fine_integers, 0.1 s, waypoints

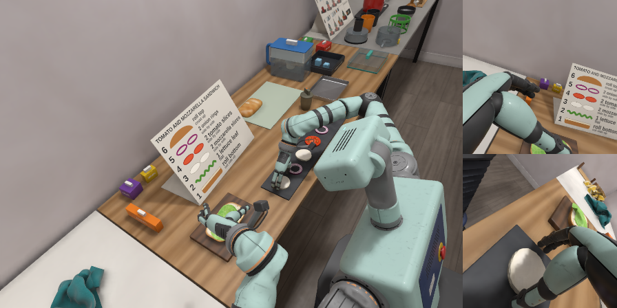R 492 -158 29, 1 0 -100, 0 100 0, 78, tips 13 -6 104, 20 85 105, 5 84 105. L 449 207 310, 40 -77 -49, -87 -49 6, 81, tips 13 10 103, 18 -89 104, 3 -89 105. Base. Camera 149 509 887, 47 -55 -69, -81 -58 -9
49184,-15817,2940,-59,31351,-41,7801,1257,-601,10409,2035,8476,10513,537,8445,10499,44881,20656,30951,20196,-11351,11393,8060,1272,1029,10332,1783,-8897,10428,341,-8946,10526,0,0,0

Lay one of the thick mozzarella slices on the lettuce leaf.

49184,-15817,1940,-79,31418,-42,7647,1259,-400,10410,2034,8274,10515,537,8298,10497,44880,20724,30939,20221,-11309,11365,8060,1271,1025,10334,1784,-8896,10429,341,-8945,10527,-9,64,-3
